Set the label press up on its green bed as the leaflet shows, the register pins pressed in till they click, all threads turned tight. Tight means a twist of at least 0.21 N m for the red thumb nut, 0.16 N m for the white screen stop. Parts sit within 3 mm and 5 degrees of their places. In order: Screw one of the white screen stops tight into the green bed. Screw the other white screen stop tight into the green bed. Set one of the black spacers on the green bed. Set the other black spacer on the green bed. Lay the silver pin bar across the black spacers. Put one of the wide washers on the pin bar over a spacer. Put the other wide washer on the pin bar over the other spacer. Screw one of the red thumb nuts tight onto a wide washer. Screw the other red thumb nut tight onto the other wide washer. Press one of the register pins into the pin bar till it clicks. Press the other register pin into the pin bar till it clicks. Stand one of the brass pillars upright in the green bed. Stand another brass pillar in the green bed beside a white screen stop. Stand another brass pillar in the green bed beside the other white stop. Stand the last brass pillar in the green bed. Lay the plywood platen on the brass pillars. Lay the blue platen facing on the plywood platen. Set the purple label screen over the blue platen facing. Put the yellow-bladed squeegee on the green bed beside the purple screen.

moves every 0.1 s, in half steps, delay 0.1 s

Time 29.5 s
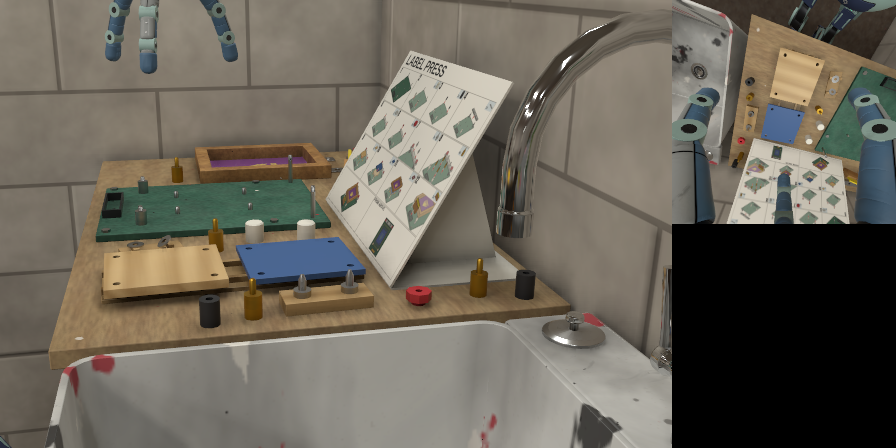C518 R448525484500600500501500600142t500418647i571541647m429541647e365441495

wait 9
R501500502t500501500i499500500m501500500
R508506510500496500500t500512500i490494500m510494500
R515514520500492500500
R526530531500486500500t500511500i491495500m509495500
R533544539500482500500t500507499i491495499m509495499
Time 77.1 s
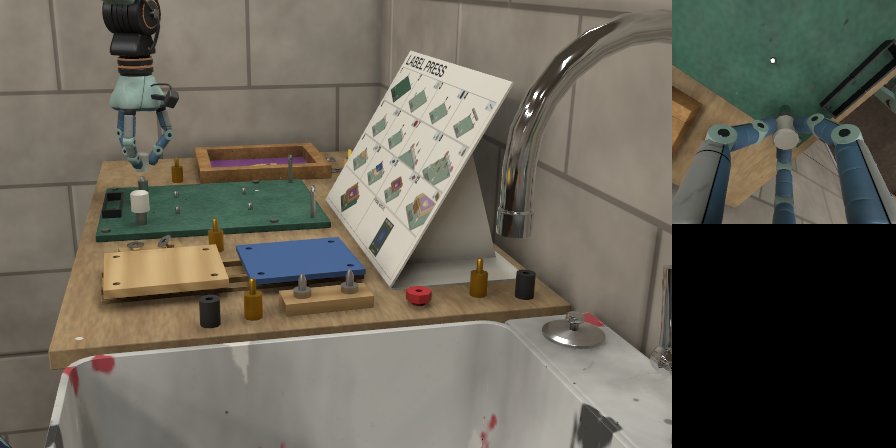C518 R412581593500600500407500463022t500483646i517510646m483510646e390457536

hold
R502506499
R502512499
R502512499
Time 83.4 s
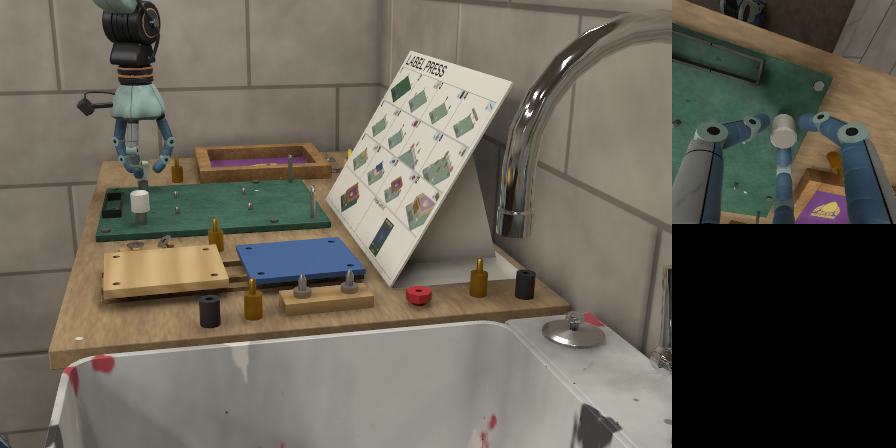C518 R412585593500600500480500598037t500474646i522514646m477513646e391459538

R500500500500382500500
R500500500500380500500
R500500500500380500500
R500500500499380498500
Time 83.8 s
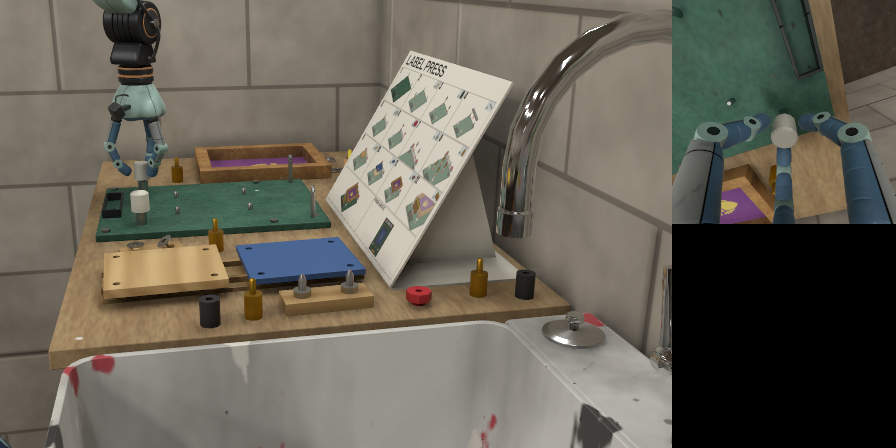C518 R412585593499600500411499545037t500474646i522514646m477513646e391459538

R499500498499380498500
R499500498500380500500
R500500500500380500500
R500500500500384500500
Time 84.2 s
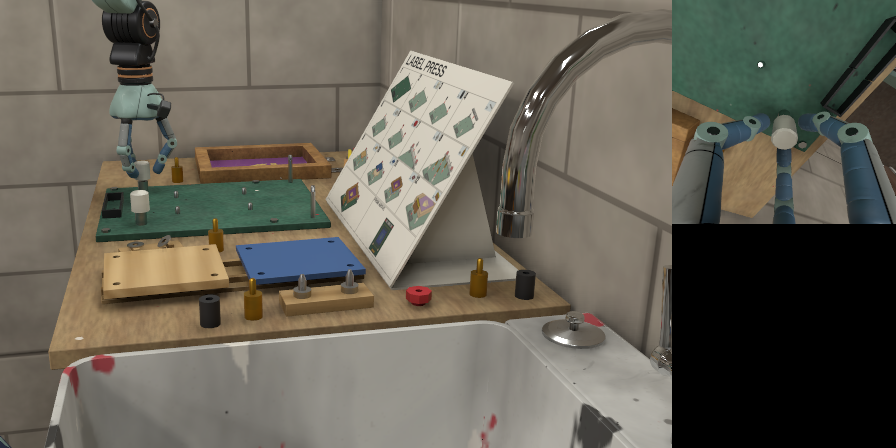C518 R412585593500600500409500458037t500474646i522514646m477513646e391459538

R500500500500390500500
R500500500500430500500
R500500500500474500500
hold
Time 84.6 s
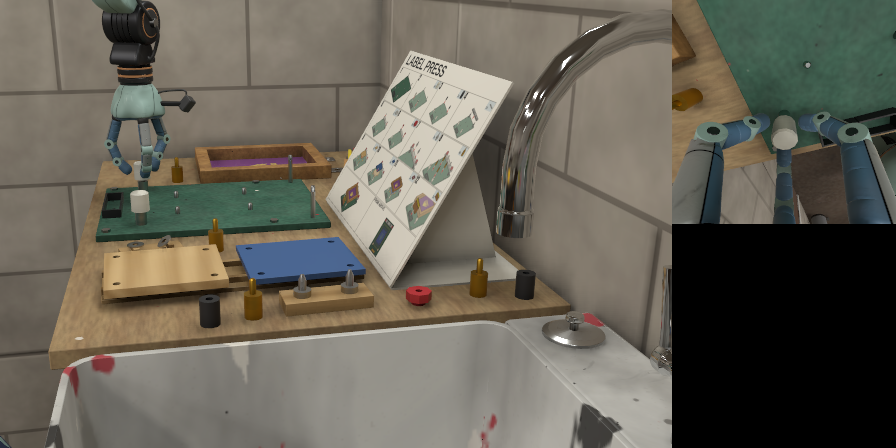C518 R412585593500600500443500418037t500474646i522514646m477513646e391459538

hold
Rt500505500i497497500m504498500
hold
hold
Rt500505500i496498500m504498500
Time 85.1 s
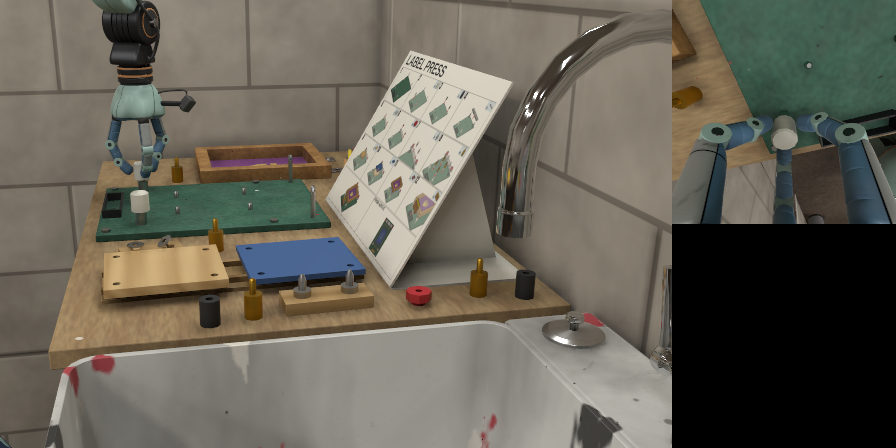C518 R412585593500600500443500418030t500478646i520512646m480512646e391459538

Rt500504500i496498500m504498500
Rt500505500m504498500
Rt500501500i499500500m501499500
Rt500506497i493496496m507496496
Rt500510495i487492493m513492493
Rt500513493i484491491m516490491
R500500500500508500500
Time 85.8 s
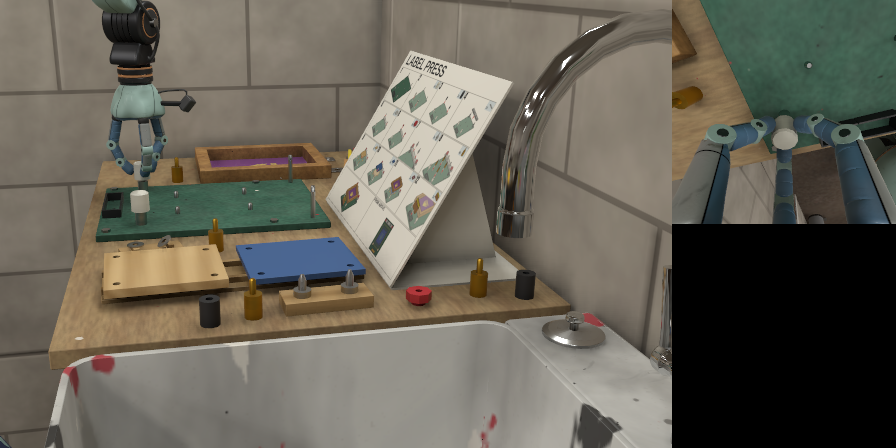C518 R412585593500600500443500418023t500481646i517510646m483510646e391459538

R500500500500550500500m515491492
R500500500500594500500
R500500500500614500500
R500500500500620500500
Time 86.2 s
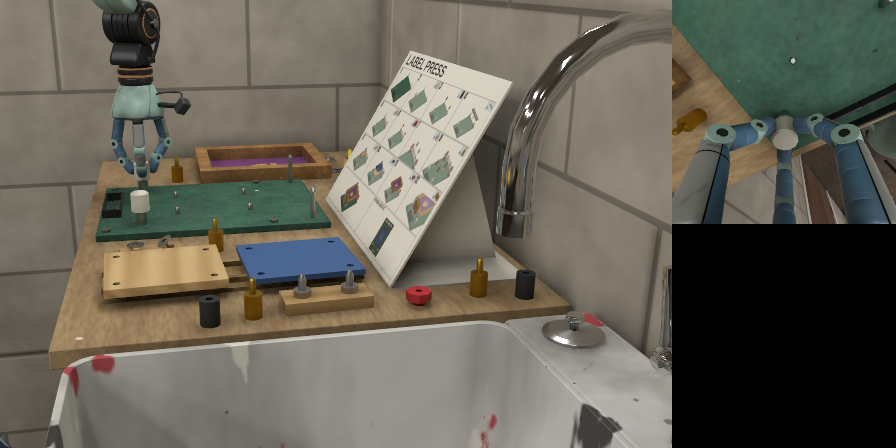C518 R412585593500600500412500453022t500482646i517510646m483510646e391459538

R500500500500620500500
R500500500500620500500
R500500500500618500500
R500500500500618500500
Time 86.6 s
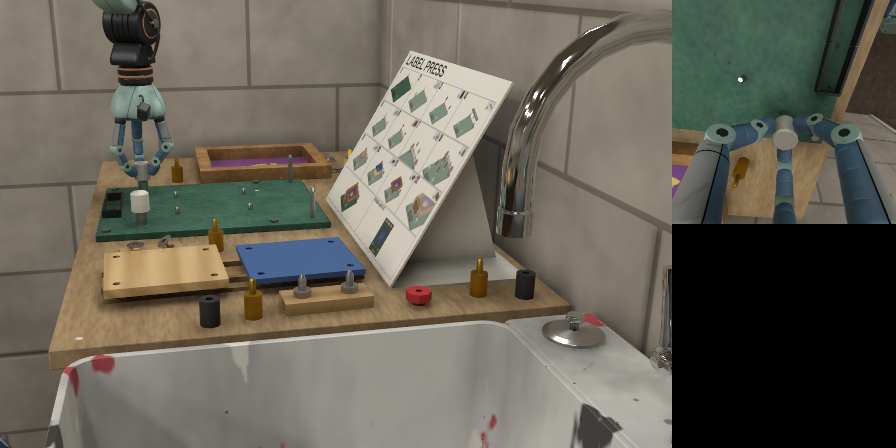C518 R412585593500600500405500530022t500482646i517509646m483510646e391459538

R499500503500618500500
R499500503500618500500
R501500502500618500500
R501500502500620500500
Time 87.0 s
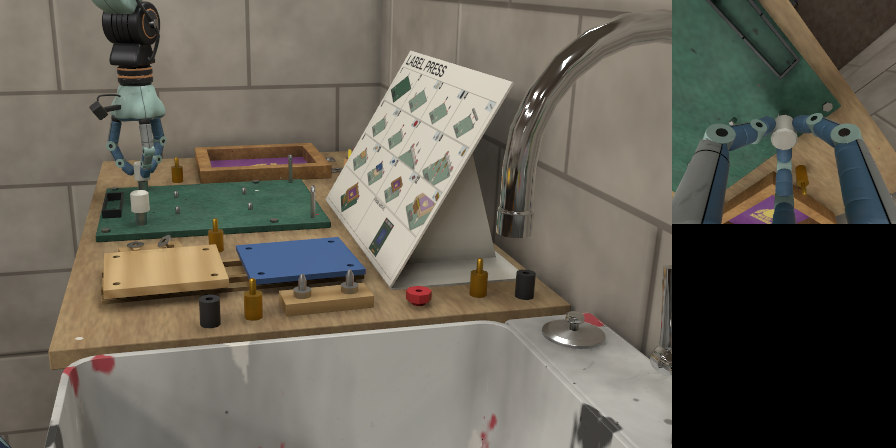C518 R412585593500600500463500593022t500481646i517509646m484510646e391459538

R501500502500620500500
R501500502500620500500
R501500502500618500500
R501500502502618499500
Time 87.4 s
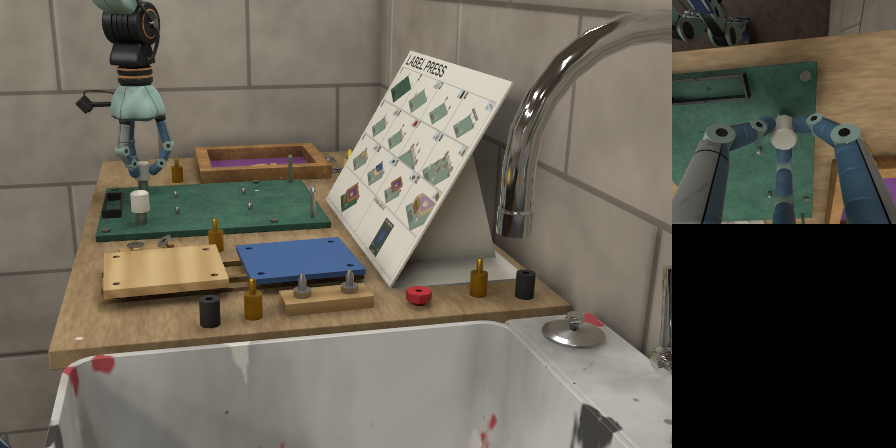C518 R412585593500600500550500587022t500481646i517509646m484510646e391459538

R501500502502618499500
R501500502500620500500
R503500501500620500500
R503500501500620500500
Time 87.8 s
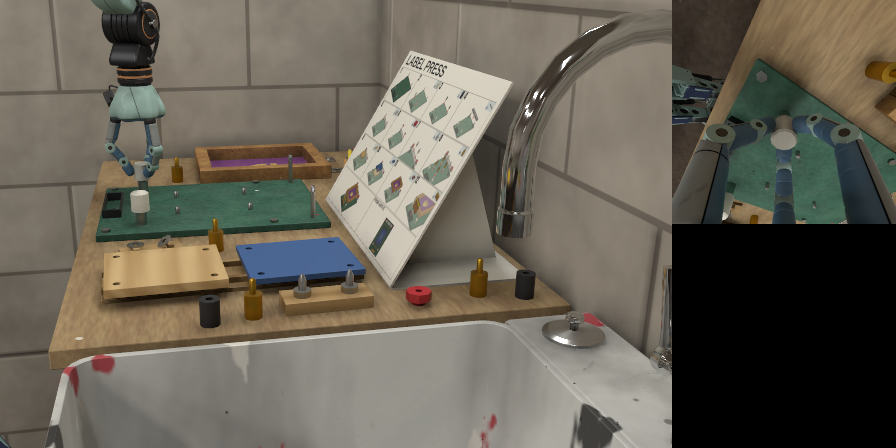C518 R412586593500600500600500504022t500481646i517509645m483510646e391459538

R501500502500618500500i485494493m514491492
R500500500500620500500
R502500499500620500500
R502500499500618500500
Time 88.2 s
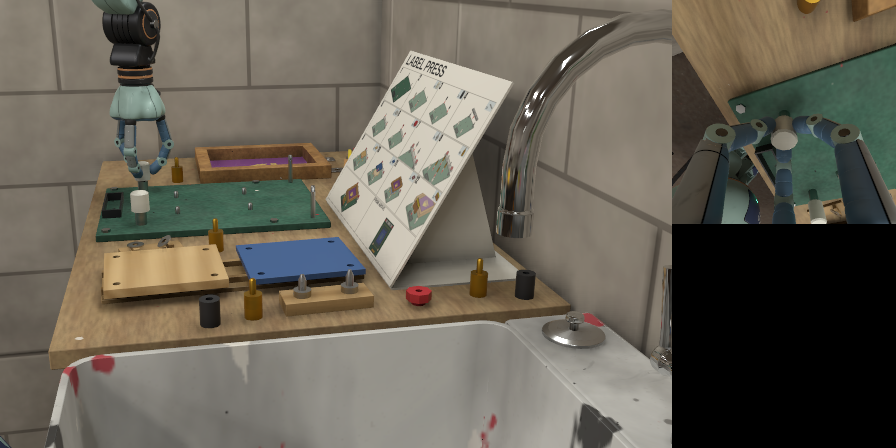C518 R412586593499600500565500424022t500481646i517509645m483510646e391459538

R500500500499620498500
R500500500499610498500
R500500500500570500500
hold
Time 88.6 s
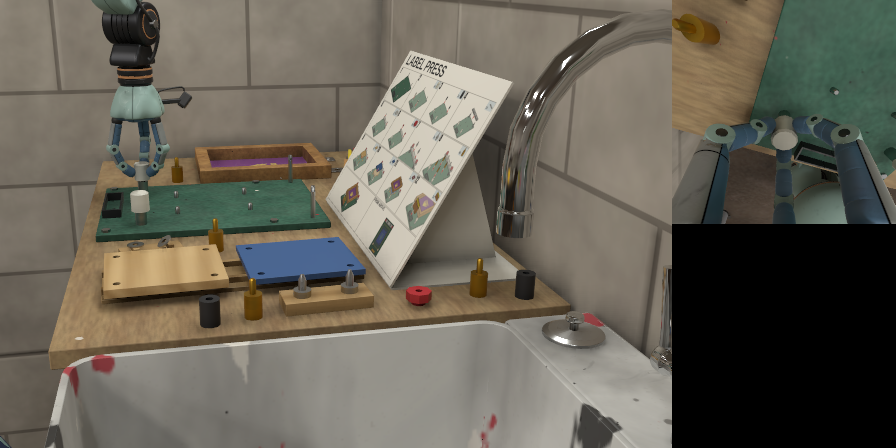C518 R412586593500600500489500401022t500481646i517510646m483510646e391459538

R500500500500504500500
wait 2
R500500500500500500500t500509496i489494495m511492494
R500500500500502500500t500503499i496498499m504497499
Rt500499500i501501500m499501500
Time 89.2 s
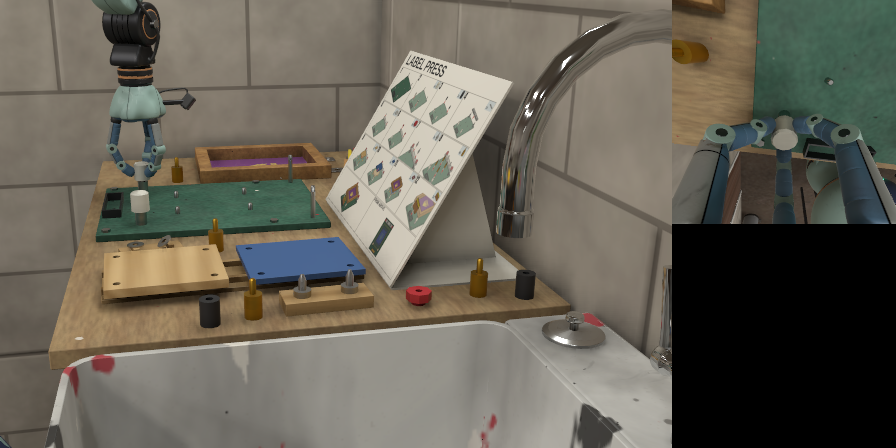C518 R412586593500600500484500401023t500481646i517510646m483510646e391459538

R500500500500490500500t500497500i503502500m497502500
R500500500500448500500t500496500i504502500m496502500
R500500500500404500500i503502500
R500500500500386500500t500497500
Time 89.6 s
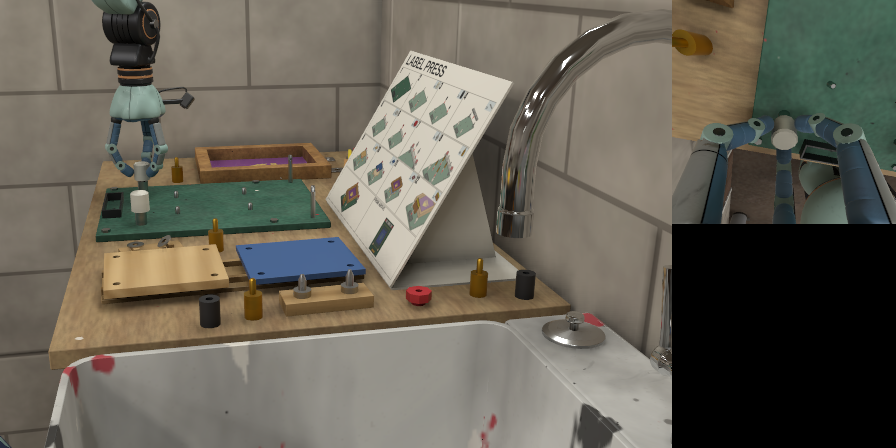C518 R412586593500600500501500400028t500478646i519511646m480511646e391459538

R500500500500384500500t500497500i501501500m498501500
R500500500500382500500i501501500
R500500500500382500500m499501500
R500500500500382500500i501501500
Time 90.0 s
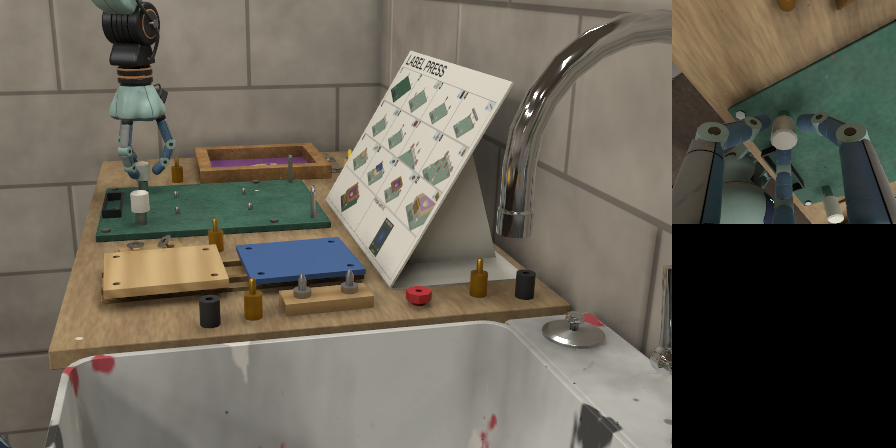C518 R412586593500600500584500445035t500474646i522513646m478513646e391459538

R500500500500382500500
R502500499500382500500
R502500499500382500500
R500500500498382501500
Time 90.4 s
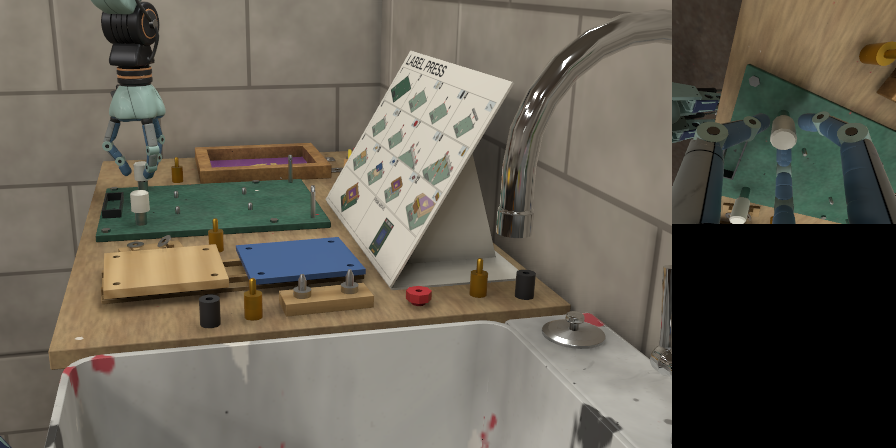C518 R412586593500600500595500532036t500474646i522513646m478513646e391459538

R500500500498382501500
R500500500500380500500
R500500500500380500500
R500500500500382500500
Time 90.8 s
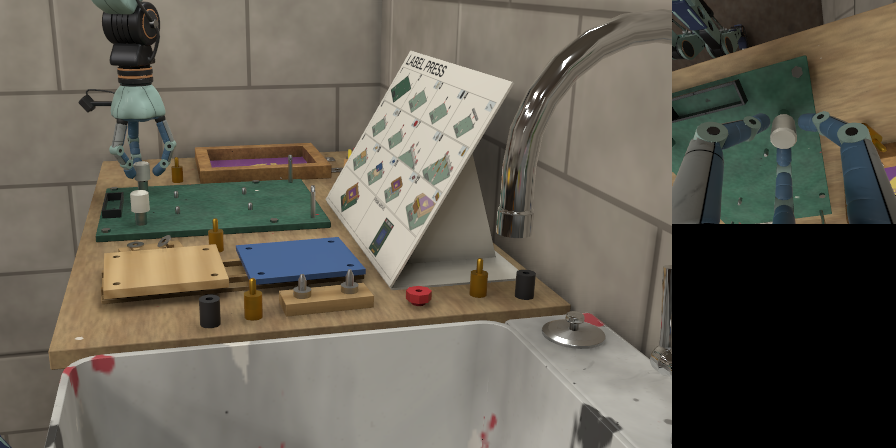C518 R412586593500600500545500589036t500474646i522513646m478513646e391459538

R500500500500380500500
R500500500500380500500
R500500500498380501500
R500500500498382501500
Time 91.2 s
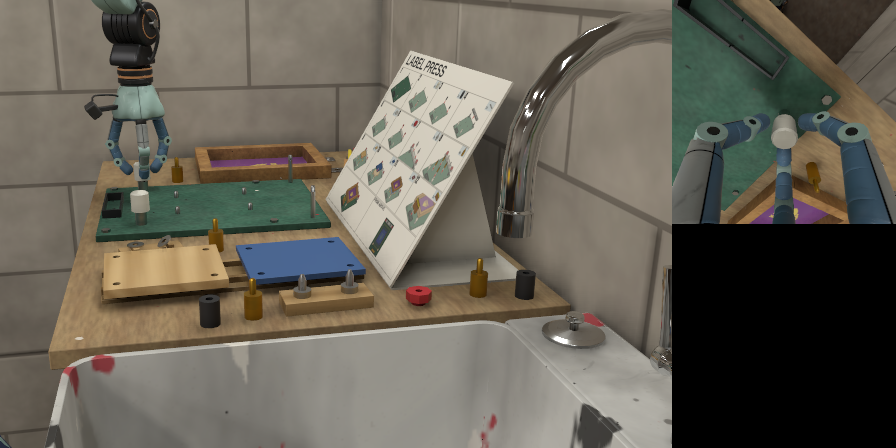C518 R412585593500600500447500585036t500474646i522513646m478513646e391459538

R498500501500382500500
R500500500500384500500
R500500500500382500500
R500500500500380500500
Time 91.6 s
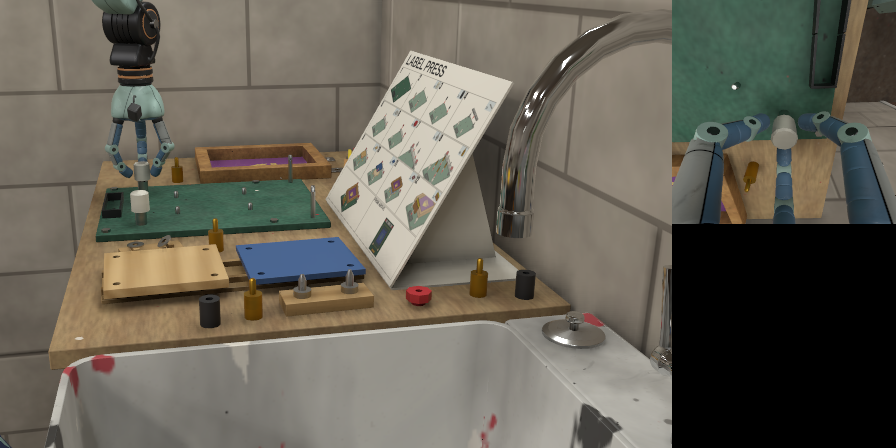C518 R412585593500600500401500513036t500474646i522513646m478513646e391459538

R500500500500380500500
R500500500500382500500
R500500500500390500500
R500500500500432500500
